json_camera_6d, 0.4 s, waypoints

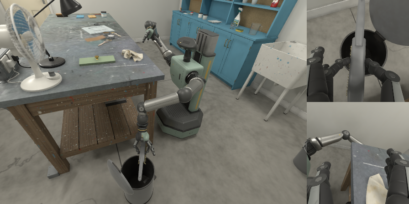R -5 -480 1169, 15 84 -52, -86 -15 -48, 126, tips 0 -75 145, 23 74 147, 0 74 147, -23 74 147. L -76 343 1002, -2 99 11, -100 -2 1, 29, tips 0 24 144, 23 -82 144, 0 -23 146, -23 -78 145. Camera 1402, 4 -77 -64
{"right": {"position": [-0.005, -0.480, 1.169], "rotation": [0.483, -0.521, -0.703, -0.863, -0.148, -0.483], "gripper": 0.126, "thumb": [0.000, -0.075, 0.145], "index": [0.023, 0.074, 0.147], "middle": [0.000, 0.074, 0.147], "ring": [-0.023, 0.074, 0.147]}, "left": {"position": [-0.076, 0.343, 1.002], "rotation": [-0.016, 0.106, -0.994, -1.000, -0.021, 0.014], "gripper": 0.029, "thumb": [0.000, 0.024, 0.144], "index": [0.023, -0.082, 0.144], "middle": [0.000, -0.023, 0.146], "ring": [-0.023, -0.078, 0.145]}}

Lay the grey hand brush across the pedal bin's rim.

{"right": {"position": [-0.005, -0.480, 1.169], "rotation": [0.484, -0.521, -0.703, -0.863, -0.148, -0.483], "gripper": 0.126, "thumb": [0.000, -0.075, 0.145], "index": [0.023, 0.074, 0.147], "middle": [0.000, 0.074, 0.147], "ring": [-0.023, 0.074, 0.147]}, "left": {"position": [-0.098, 0.387, 1.024], "rotation": [-0.014, 0.216, -0.976, -0.999, -0.034, 0.006], "gripper": 0.014, "thumb": [0.000, 0.001, 0.135], "index": [0.023, -0.082, 0.144], "middle": [0.000, 0.013, 0.129], "ring": [-0.023, -0.078, 0.145]}}
